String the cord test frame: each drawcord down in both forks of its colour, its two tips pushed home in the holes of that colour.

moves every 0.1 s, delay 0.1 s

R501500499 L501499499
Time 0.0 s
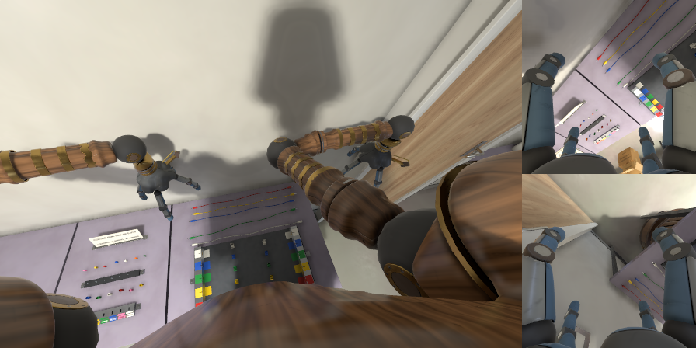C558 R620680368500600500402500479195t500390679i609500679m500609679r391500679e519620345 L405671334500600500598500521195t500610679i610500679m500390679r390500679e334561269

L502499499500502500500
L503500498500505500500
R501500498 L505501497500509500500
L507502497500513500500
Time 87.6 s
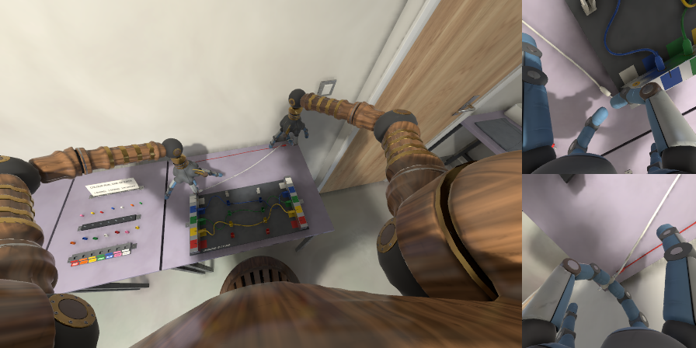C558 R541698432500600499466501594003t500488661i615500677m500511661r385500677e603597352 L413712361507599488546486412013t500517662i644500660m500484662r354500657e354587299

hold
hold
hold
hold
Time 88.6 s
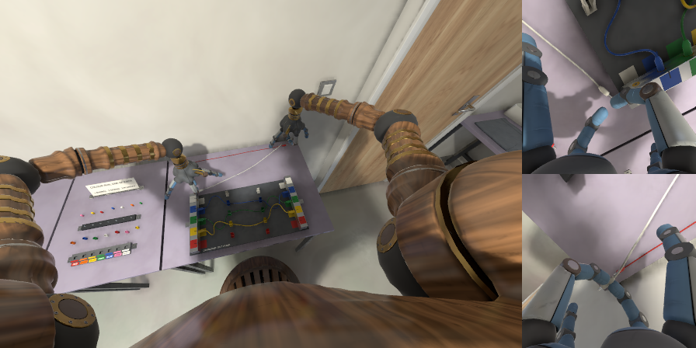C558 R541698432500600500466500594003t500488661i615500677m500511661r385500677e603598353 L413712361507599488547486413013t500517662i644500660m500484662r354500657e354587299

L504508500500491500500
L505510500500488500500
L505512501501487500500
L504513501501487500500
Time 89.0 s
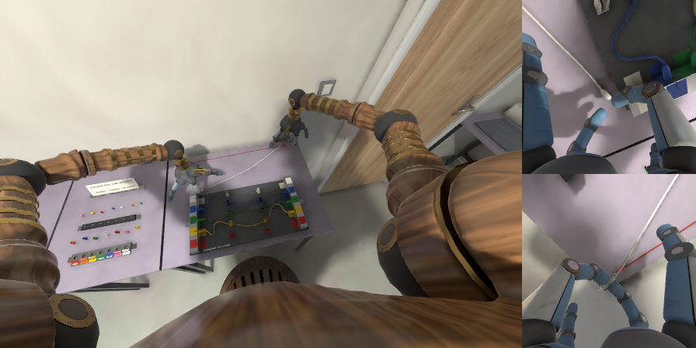C558 R541698432500600500466500594003t500488661i615500677m500511661r385500677e603598353 L415716362509599488560486421020t500520662i644500660m500480662r354500657e355592299

L504515500500489500500
L504517500500492500500
L502516499501496500500
L500513498
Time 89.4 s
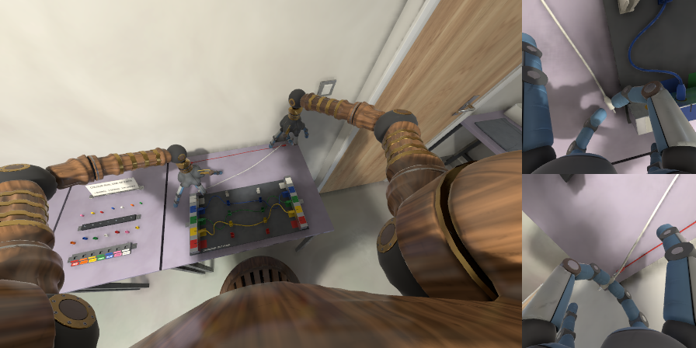C558 R541698432500600500466500594003t500488661i615500677m500511661r385500677e604598353 L417723363510599490571486431020t500520662i644500660m500480662r354500657e358597299

L499506499
L500502498500500500500m500499502
Lm499498503
Lm499497504
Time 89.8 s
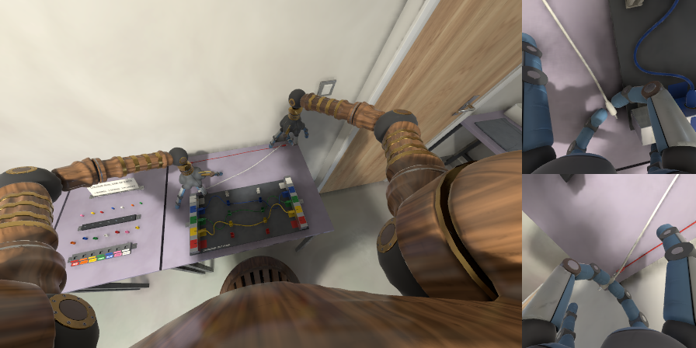C558 R541698432500600500466500594003t500488661i615500677m500511661r385500677e603598353 L417726363510599491571486431018t500520662i644500660m501482660r354500657e358598299

Lt500498501i502500498m499499504
Lt500496501m499501503
Lt500495500m500502502
Lt500495500i503500497m500502502
Lt500495499m500502502
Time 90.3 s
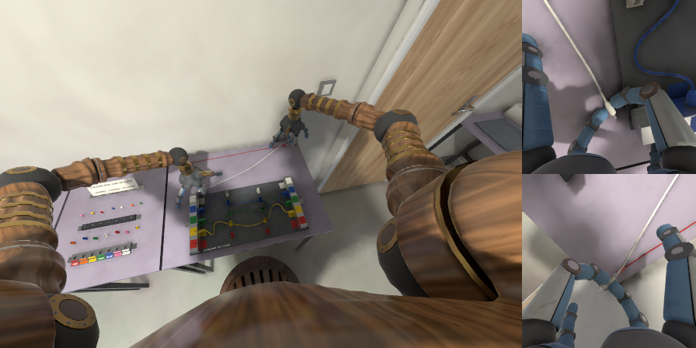C558 R541699432500600500466500594003t500488661i615500677m500511661r385500677e603598353 L416726363510599491571487431010t500515663i642500661m500485660r354500657e358598299

Lt500496497i503500497m500502499r501500501
Lt500489490i500500499m500514489r504500504
Lt500483483i497500503m500524478r507500506
L501499498t500482484i494500505m500526476r508500506
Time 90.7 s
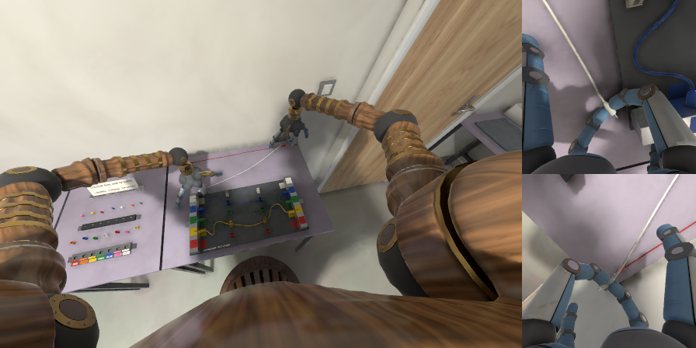C558 R541698432500600500466500594003t500488661i615500677m500511661r385500677e603598353 L417726363510599491571486431005t500512661i640500662m500487659r356500659e358598299

R499499498 L500493498t500483486i492500506r508500506
R498499497 L500485499t500484487i491500506r508500506
R497499497 L500476499i493500505m501526476r508500505e496490500
R497499497 L500472499i494500504r508500505e495488500
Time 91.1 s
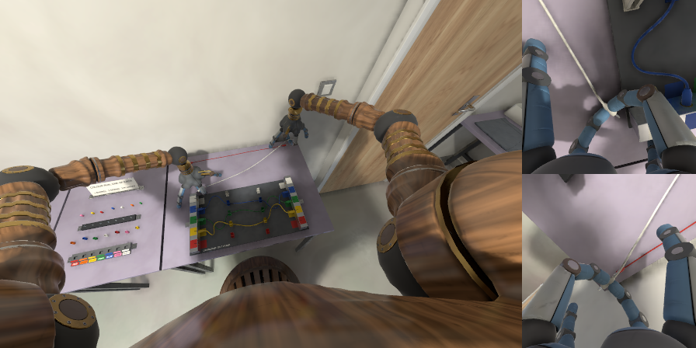C558 R541699432500600500466500594003t500488661i615500677m500511661r385500677e603598352 L417722363510599491571486431004t500511660i632500669m499487660r366500667e356595298

R497499497 L500476499i492500505m501527475r508500505e496489500
R498499497 L500482499t500484487i495500503r508500505
L500491499i497500502r508500505
L500497499i498500501r509500504
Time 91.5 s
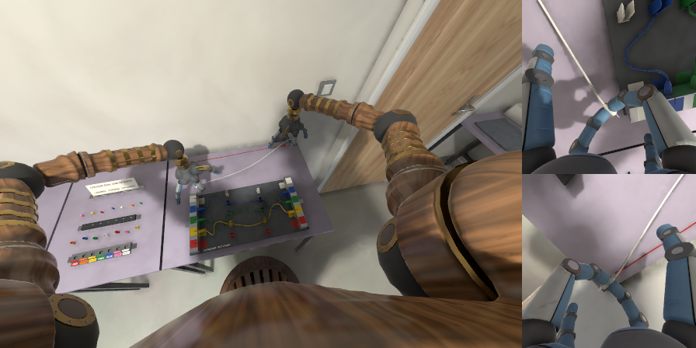C558 R540699431500600500466500594003t500488661i615500677m500511661r385500677e603598353 L417712363510599491571486431004t500511660i625500673m499487660r375500672e354590298

R500499499 Lm501527474r508500504
hold
Li499500500
Lt500485487i498500501
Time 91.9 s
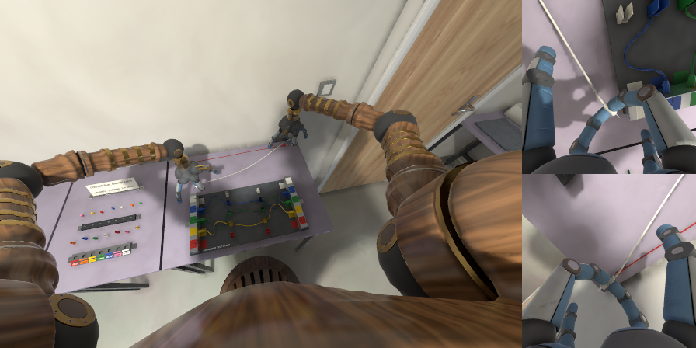C558 R540699431500600500466500594003t500488661i615500677m500511661r385500677e603598353 L417712363510599490571486431004t500511660i623500674m499487660r384500677e354590297

hold
Li497500501m502527473
hold
hold
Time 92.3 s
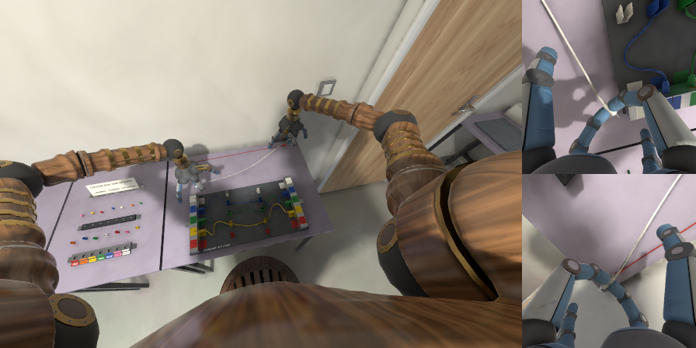C558 R540699431500600500466500594003t500488661i615500677m500511661r385500677e603598353 L417712363510599490571486431004t500511660i620500675m499487660r384500677e354590298

Lt500485488i496500501
hold
hold
R500499491500501500500 L497497500501503500500
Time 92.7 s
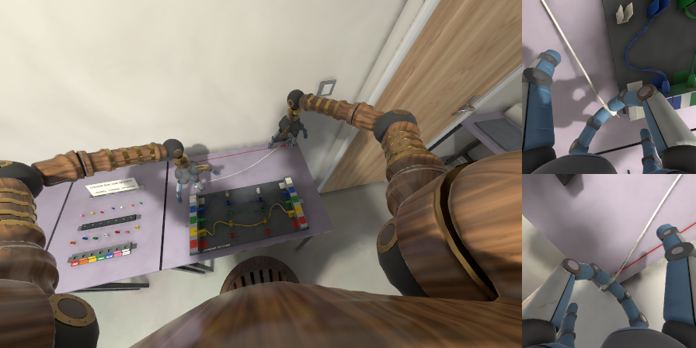C558 R540699431500600500466500594003t500488661i615500677m500511661r385500677e603598353 L417712363510599490571486431004t500511660i615500677m500487660r384500677e354590298

R501499482500502500500 L494494501501507501500
R503499471500504500500e516501491 L490491501502512501500
R504499464500505500500e521501488 L487489502503515501500m502528472
R504499460500506500500e522503486 L485488502503516502500
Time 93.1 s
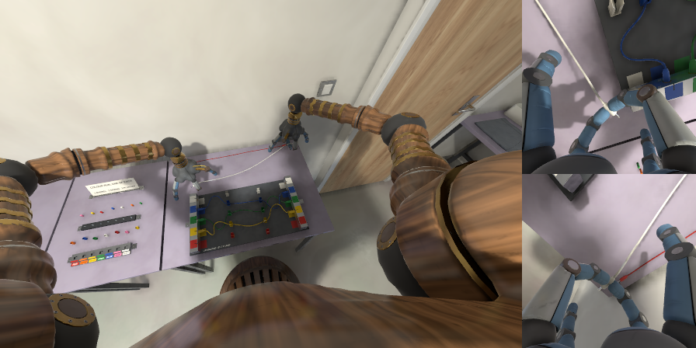C558 R540699422500600500470500595003t500488661i615500677m500511661r385500677e609598349 L413710364508599492561488422004t500511660i615500677m500487660r384500677e353588297

R504499458500506500500e521505485 L484487503503517502500
R504499458499506500500e520505484 L484487503503518502500
R504500457499506500500e518506484 L484487503504518502500
R504500458499507500500e518506483 L484488503504518502500
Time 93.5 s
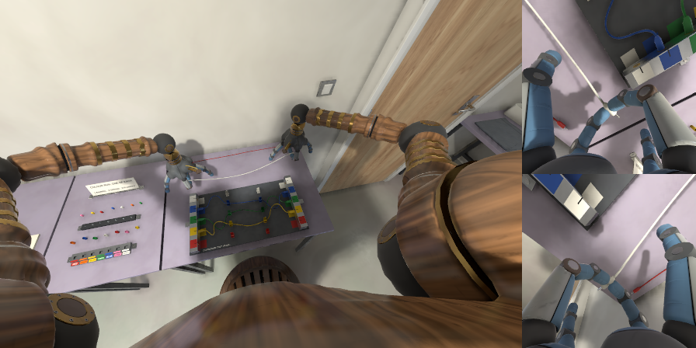C558 R542698402500600501480499598003t500488661i615500677m500511661r385500677e623599340 L405704366503600496535495407004t500511660i615500677m500488660r384500677e350580296

R505501457499506500500e517506483 L485488501503517502500
R506502453499505500500e519506480 L489491490502514501500t500485489m502528471
R508504449499504500500e520507477 L494496477502511501500
R510507448e520508475 L501502465502506501500
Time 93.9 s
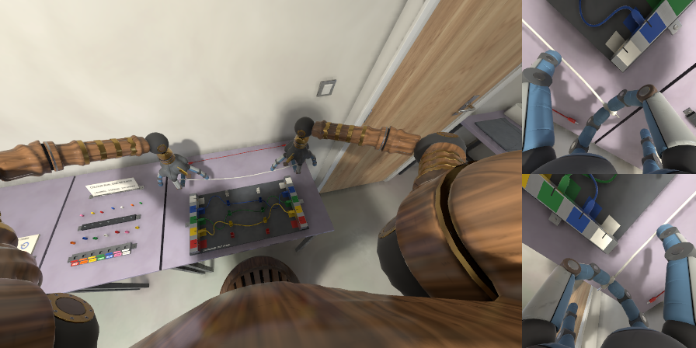C558 R545699384500600501487499599003t500488661i615500677m500511661r385500677e630601333 L400700364500600499515499401004t500511661i615500677m500488660r384500677e347576293

R511511453e517508477 L506509459
R507517470e507510486 L506517470500500500500t500482484m500527475
R502522487e498512495 L504523486
R496520497e492511502 L506520496
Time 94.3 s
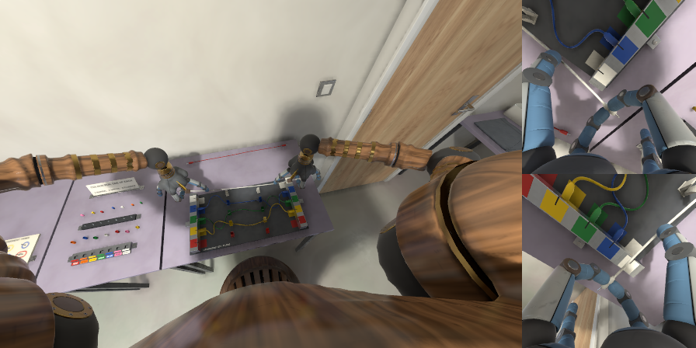C558 R548707369500600500488500599003t500488661i616500677m500511661r385500677e637606323 L402707351500600501512501401003t500510661i615500677m499487660r384500677e343578288

R488512500e489509507 L511511499
R478504502e482509514 L522503497
R468499503e476510520 L533500494
R462498504e471510524 L539499493
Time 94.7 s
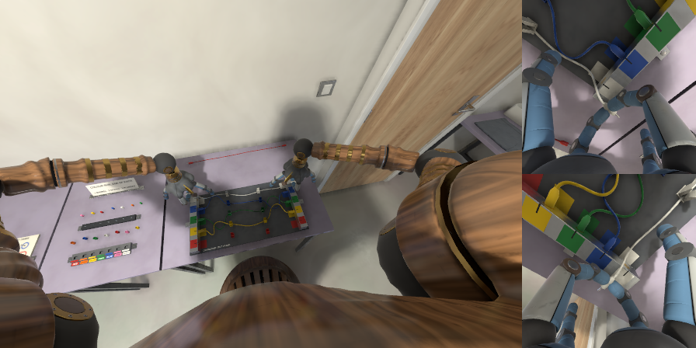C558 R539710369500600500488500599003t500488661i616500677m500511661r385500677e630611327 L412710349500600500512500401003t500510661i615500677m499487660r384500677e347582291

R461500505e469511523 L539500493
R469508503e473512516 L530508494
R480516502e480512508 L520517496500501499500
R491519500e488511502 L510520497
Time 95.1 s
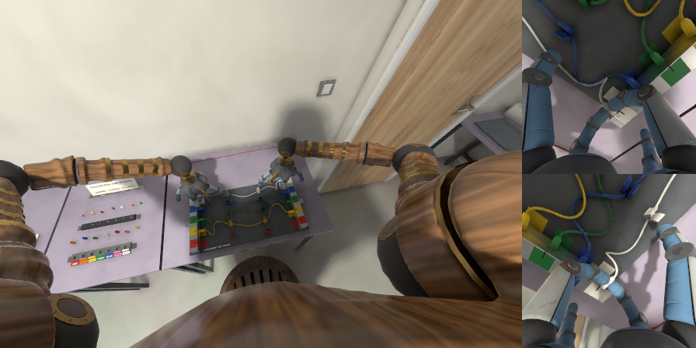C558 R526714371501600499488501599003t500488661i616500677m500511661r385500677e619615334 L425714347500600500511500401003t500510661i615500677m499487660r384500677e352588297

R498517499e494509499 L503517498
R501509499e497505499 L500509499
R501502499e498502500
Re498500501
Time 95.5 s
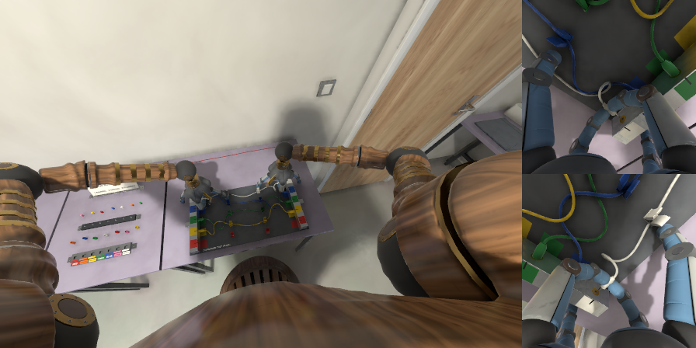C558 R525719371500600500488500599003t500488661i616500677m500511661r385500677e618618334 L426719347500600500511500401003t500510661i615500677m499487660r384500677e354591297

hold
hold
L500500499
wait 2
R502500499 L498499497
R505500499 L495498496
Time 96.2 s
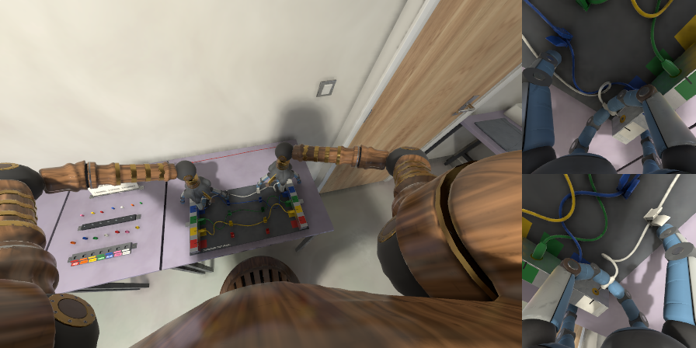C558 R525719371500600500488500599003t500488661i616500677m500511661r385500677e618618334 L426719347500600500511500401003t500510661i615500677m499487660r384500677e354591297

R506500500 L494498497
R505499500 L496499497
L498500498
hold
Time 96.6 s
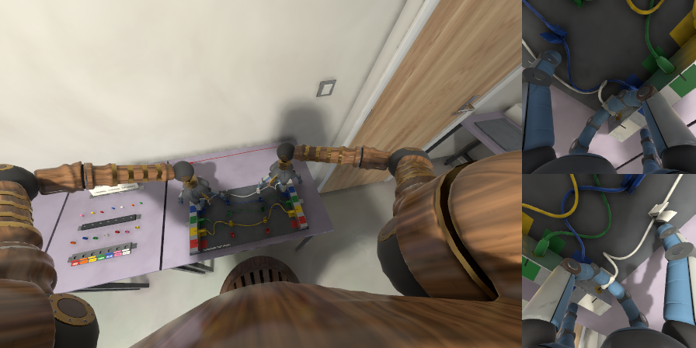C558 R527719371500600500488500599003t500488661i616500677m500511661r385500677e619617333 L424719346501600500511500401003t500510661i615500677m499487661r384500677e352591296

hold
hold
R504499499 L496499500
R507499498 L493499501500499500500
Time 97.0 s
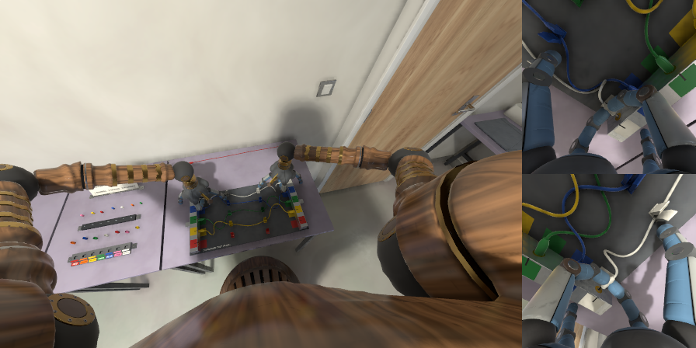C558 R527719371500600500488500599003t500488661i616500677m500511661r385500677e619617333 L423719346500600500511500401003t500510661i615500677m499487660r384500677e352590296

R508500499 L492500500500495501500
R508500500 L492500499500491501500
R508500502 L491500499500489500500
R508500502 L490501499500489500500
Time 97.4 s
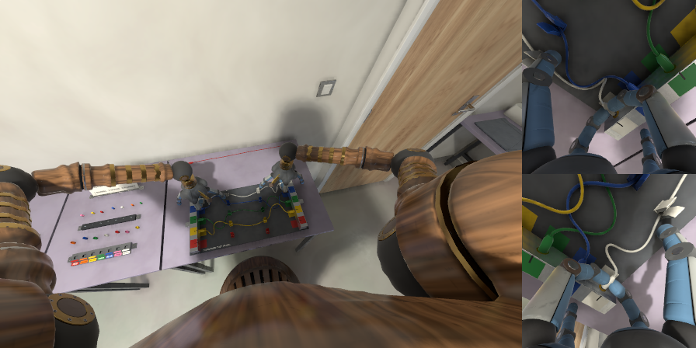C558 R530719371500600500488500599003t500489661i616500677m502512661r385500677e621617332 L421719347500600500520500402003t500510661i615500677m500487661r384500677e351591294

R507500502 L491501498500492500500
R507500502 L492500498
R507500502m495472474
L493501498500501501500
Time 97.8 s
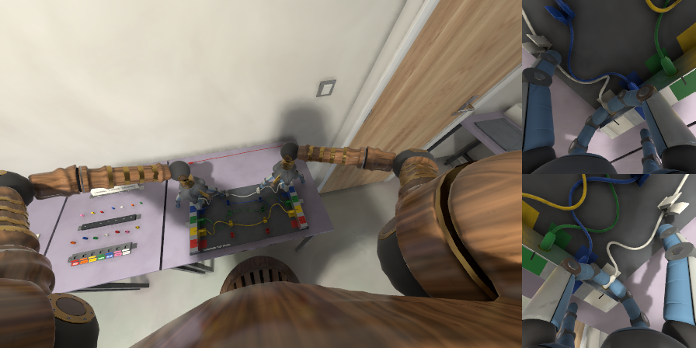C558 R531719372500600500488500599003t500489661i616500677m504511661r385500677e622617331 L420719347501600500529500404003t500510661i615500677m502487661r384500677e350592293

R505500502 L495501499500505501500
R503500502 L496501499500509501500e501499502
R502500501 L498501500500511500500
R501500500 L499501500500511500500m496528474
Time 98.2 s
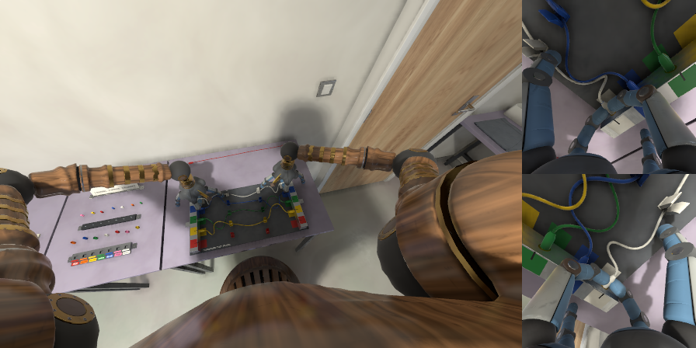C558 R531719372500600500488500599003t500489661i616500677m503511661r385500677e621617332 L420719347500600500520500402003t500510660i615500677m502487661r384500677e351591294

hold
L498500501500502500500
R501500500t501518484m494472473
hold
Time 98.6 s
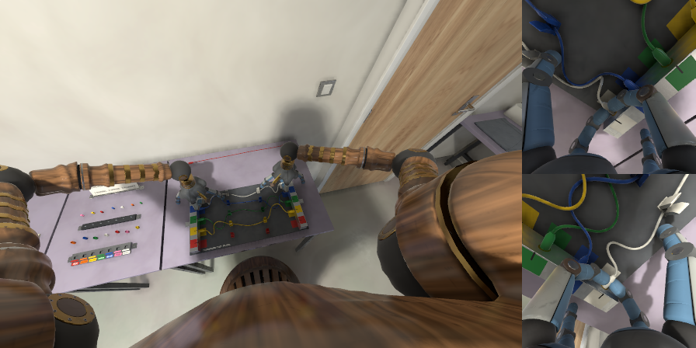C558 R530719372500600500488500599003t500489661i616500677m503511661r385500677e621617332 L420719347500600500512500401004t500510661i615500677m500487661r384500677e351590295

hold
R500500500t501515488i499500501m494476478r501500501 L499500500t500485488i499500501m498524479r501500500
R499499499t501512491i498500501m493480483r502500501 L500500499t500488491i498500501m498520484r502500501
R498499498t501509494m493485488 L502500499t500491494m498515489
R498500498t501507495m493487490r501500500 Lt500493495i499500500m498512491
Rt501506496i501500500m494489492 L502500499t501494496i501500500m499510492r499500500
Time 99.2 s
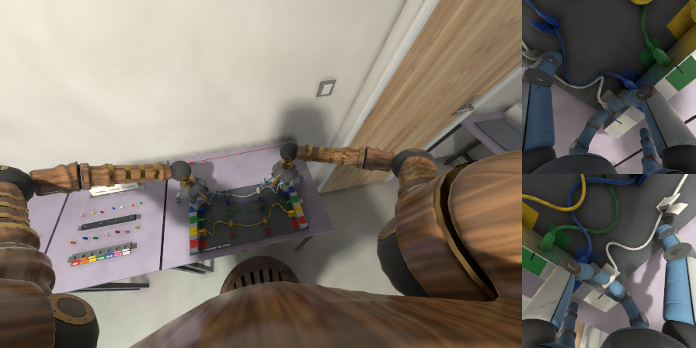C558 R530719371500600500488500599004t500488662i614500678m501512662r386500677e621617332 L421719346500600500512500401004t500511661i614500677m499487661r386500678e351590295

Rt501505497m494490493r499500500 Lt500495497m499509494
Rt501505497m495491493 Lt500496497m499508494r499500499
Rt501504497m495492494r499500500 Lm499508495
Rt501504497 Lt500496498m499507495
Rt501504498 Lt500497498
Rt501503498m496493495 Lm500506496
Rt501503498
Rt501502498m497494496 Lm500505497
R500500499t500501500m499498499 Lt500499500m500502499
Rt500499500m500501500 L502500499t500501500m500499500
R500499498t500499500 Lt500502500m500499500
R500497498t500498500m500502500 L501498499t500502500m500498500
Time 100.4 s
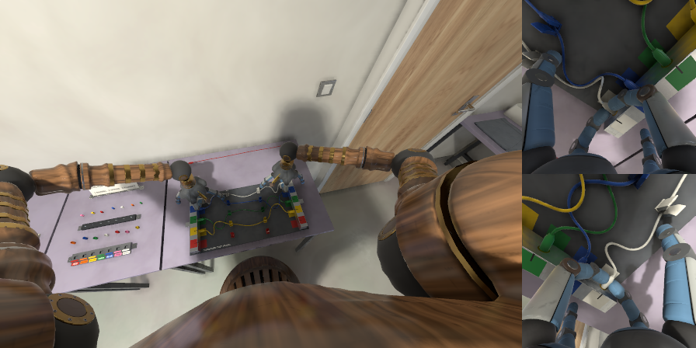C558 R530719371500600500488500599007t500487662i615500678m500514662r385500677e621617332 L421719347500600500512500401007t500512662i615500677m499485662r385500677e351590295

R500489499t500497500m500502500e501494504 L501489499t500503500m500498500
R500479501t500494500i506500497m500506500r494500497e502489506 L500479500t500507500i506500497m501494500r494500497
R502470507t500489500i517500491m500511500r483500491e503484508 L497471506t500512501i517500491m501489501r482500491
R503468516500499500500t500485501i523500486m500516501r480500488e501482510 L492468514t500516501i520500488m501484501r480500489
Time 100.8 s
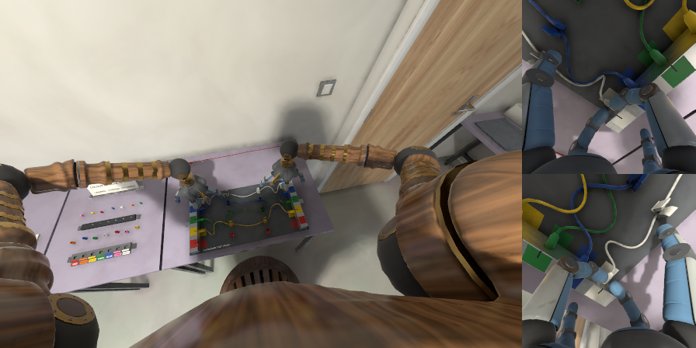C558 R530712372500600500488500599016t500482662i618500676m500517662r382500676e623612333 L421712347500600500512500401017t500518662i618500676m499482662r382500676e350584295

R505480532500498500500t500485504i520500486m500518506r480500488e495485514 L486479527500499500500t500516505i516500490m501481508r484500490
R508494546500497500500t500484511i513500490m500519513r486500490e488490516 L480493540500497500500t500518513i515500489m501482514r486500489
R509501552500496500500t500484515i509500493m500519515r490500492e484492517 L477501546500497500500t500518515m500483513r489500491
R509501552500496500500t500483511m500518510r494500495e482492517 L477502546500498500500t500518510i508500494m500482509
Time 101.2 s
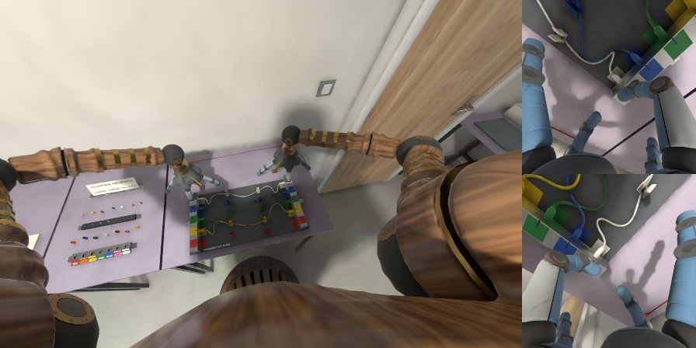C558 R532705385500600500485500599051t500465667i640500662m500536668r361500663e621608338 L415705359500600500514500401054t500536668i637500664m500463670r362500664e350580297

R509502551501497500500t500483505i503500497m500518504e480495517 L478502543500498500500t500517504m500481504r496500497
R509502550501497500500t500483501m500517501r498500498e477496518 L479502541501498500500t500516501i502500498m500482502
R509502550501496500500i501500499e474497518 L480503540501498501500m500489501
R509503551501496500500t500492500i505500496e470498518 L480503539501497501500t500506500
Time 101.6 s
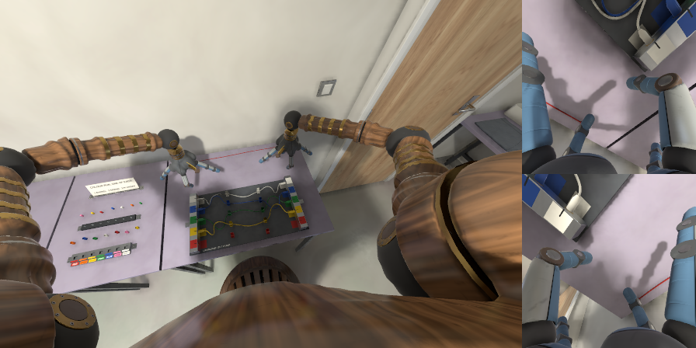C558 R536707410500600499479501598100t500440678i642500661m500560678r355500658e610604346 L404707380501600499517499401103t500561679i645500659m500439679r354500658e357584304

R509504549502497500500i505500496r499500499e468499518 L480503538i504500496m500498500
R507503544502497500500i502500498e468499516 L482504534501498500500i503500497
R506502533e471500514 L487503526
R504501521i501500499 L491502516502499501500
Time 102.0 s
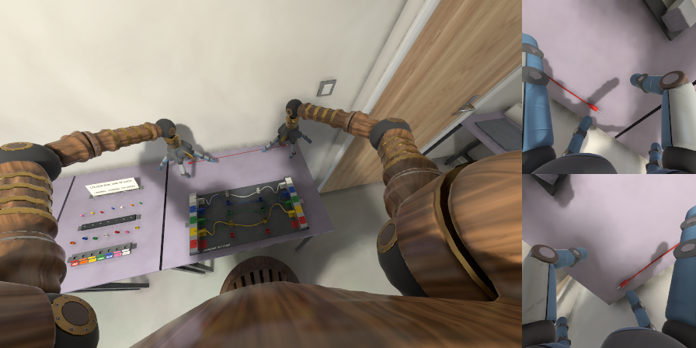C558 R539709431500600499474501597109t500435679i645500659m500564678r354500657e598603352 L396709396501600499521499402109t500564679i642500661m500435679r354500658e365588310

R502500509502499500500 L496500507i503500497
R501499501 Li503500497
hold
Li503500497
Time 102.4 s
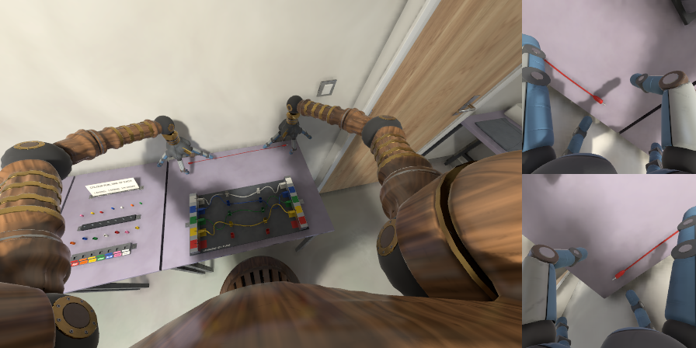C558 R540709435500600500473500596109t500435679i645500659m500564678r354500657e597604353 L394709400500600500521500402110t500564679i640500663m500435679r354500658e366589311

Li503500497
Li503500497
hold
hold
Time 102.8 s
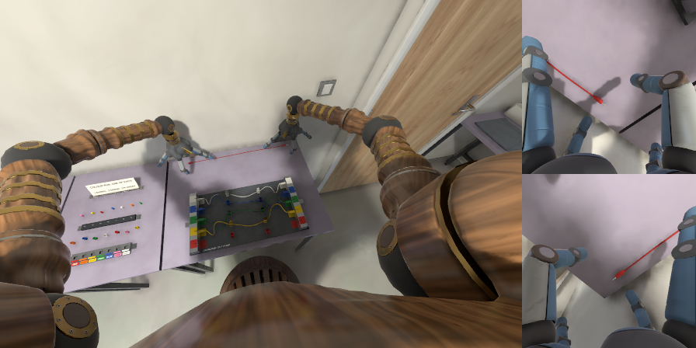C558 R540709435500600500473500596109t500435679i645500659m500564678r354500657e597604353 L394709400500600500521500402110t500564679i638500665m500435679r354500658e366589311

hold
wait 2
R500498499 L500498498
hold
hold
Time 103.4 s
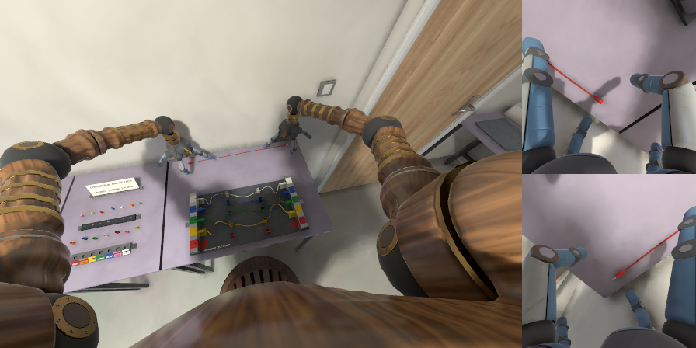C558 R540709435500600500473500596109t500435679i645500659m500564678r354500657e597603353 L394709399500600500521500402110t500564679i637500665m500435679r354500658e366588311

hold
R500506498 L501506498500498500500
R500514497500501500500 L503514497500496500500
R500520497 L503521497500496500500
R500522497500501499500 L503523497500497500500
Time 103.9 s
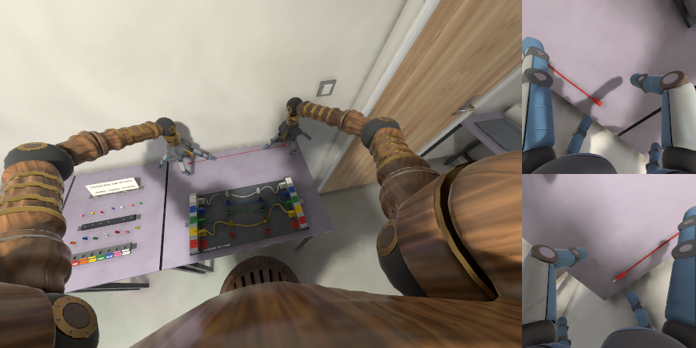C558 R540713435500600500474500597109t500435679i645500659m500564678r354500657e595607353 L395713399500600500525500403110t500564679i637500665m500435679r354500658e368592311

R500520497 L502520497500498500500
R500514498 L500514498
R500507498 L500507498
R501501497
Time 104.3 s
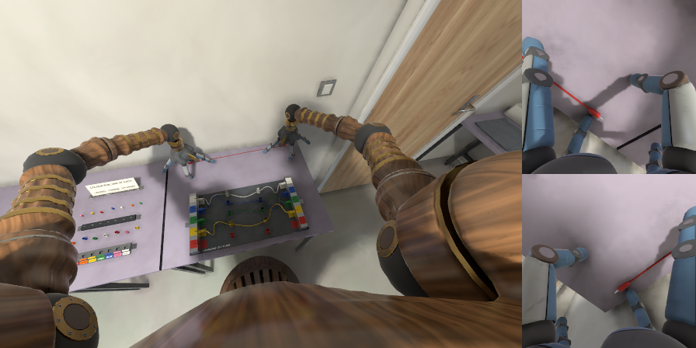C558 R540721435500600500475500597109t500435679i645500659m500564678r354500657e592610352 L395721399500600500527500404109t500564679i637500665m500436678r354500658e370596311

R502500492m500501501e500499501 L501501494
R503500488 L503501490
R504500484 L504501487t500501500
R505500481t500501500i501500499 L504501485
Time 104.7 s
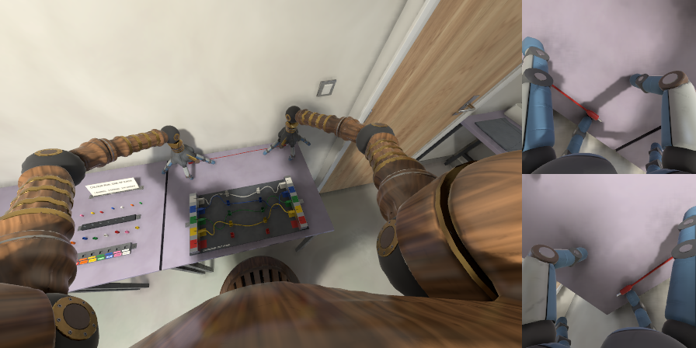C558 R541721432501600501475499597112t500435679i645500659m500567679r354500657e595610351 L396721397500600501527501404111t500564679i637500665m500433679r354500658e369596311

R505500481t500505500i499500500m500492499r502500502 L504501485t500502500m500503500
R504500482t500509499i496500504m500486498r506500505 L504501486
R504500483t500508499i493500506m500485498r508500506 L503501487
R503499485t500495501i505500496m500504501r498500498e506500497 L503501488t500502501m500504501
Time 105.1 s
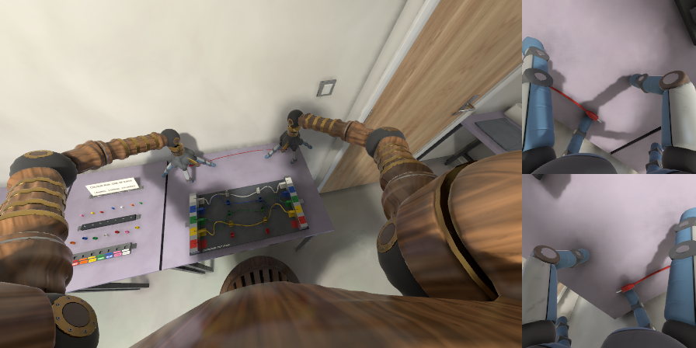C558 R543721424501600501475500597096t500442678i641500662m500558678r358500660e603611347 L397721391500600501527501404111t500564678i637500665m500434679r354500658e364594308

R502499491t500490501e502498499 L502501492
Rt500490501i505500496r495500496
Rt500494500i504500496m500506500r498500498 L500501497t500502500m500504500
Rt500499500m500505500
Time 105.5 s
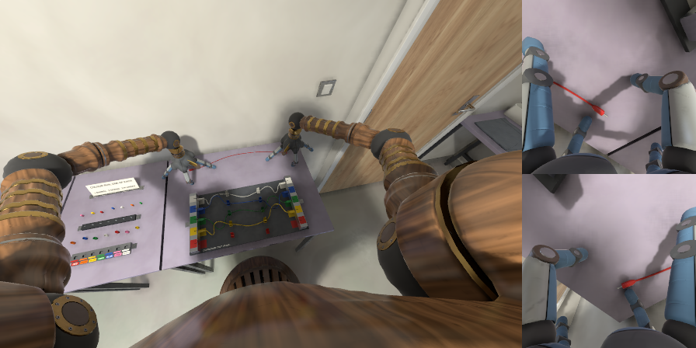C558 R544721422501600501475500597107t500435679i643500660m500561679r355500658e605610346 L398721390500600501527501404111t500565679i637500665m500434679r354500658e364594307

Rt500502500m500506500
R499498499t500502500m500500501r499500500 L500500498t500499500i509500492m500505499
R499491502t500507500m500492500 L500493501t500492500m500509500
R499483506t500512500m500488500 L498484504t500488500m500512500
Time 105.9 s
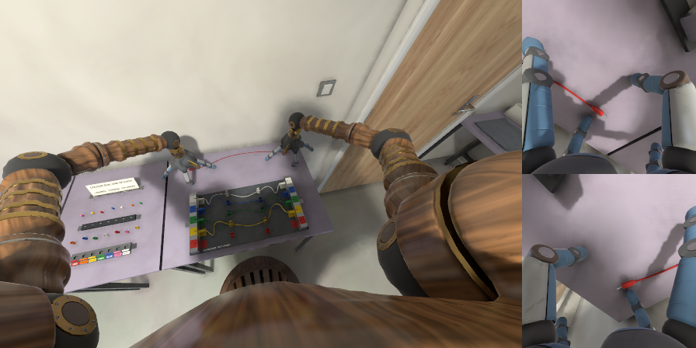C558 R544721422501600500475500597111t500435679i646500657m500565679r354500657e605610346 L398721389500600501527501404110t500566679i638500665m500435679r354500658e364594307

R499482509t500512500m500488500 L496481508t500488500m500512500
R499486511t500512500m500488500 L494485510t500488500m500512499
R499491511t500512496m500488496 L494492510t500488495m500512494
R499495510t500512492m500488491 L494496508t500488491m500512490
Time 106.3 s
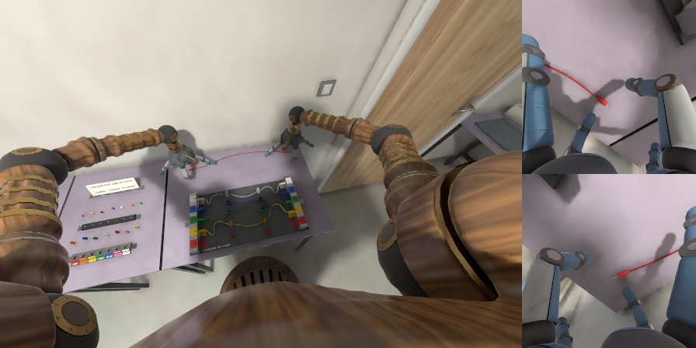C558 R543714426500600500475500597080t500450679i646500657m500549679r354500657e603607349 L396714393500600500527500404079t500549679i641500662m500451678r354500658e364590309

R500497508t500510490m500489488 L496497507t500489489m500511488
R500497508t500510489m500488488 L496497507t500488488m500512489
R500497508t500513491m500488492 L496497506t500488492m500512493
R500497507t500510495m500489496 L495497506t500492496m500511497
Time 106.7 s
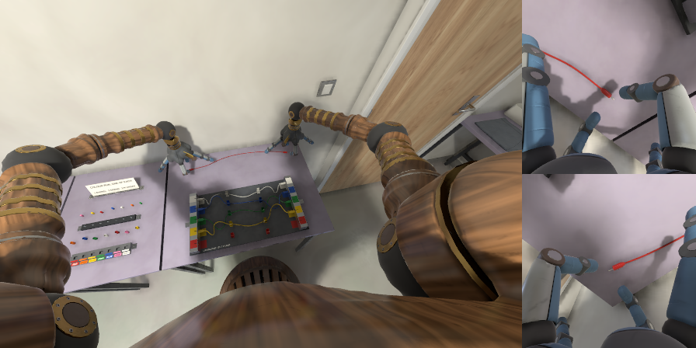C558 R543713430501600500475500597054t500463668i646500657m500536667r354500657e601607350 L394714396500600500527500404051t500536667i641500662m500465666r354500658e365591310

R500497507m500490499e488497507 L495497507m500510499
R500497508m500495500e487497507 L495497507t500498500m500505500
R500497508t500502500m500495500e486499506 L495497506t500497500m500505500
R500497507t500504500m500496500e486500505 L496497506t500496500
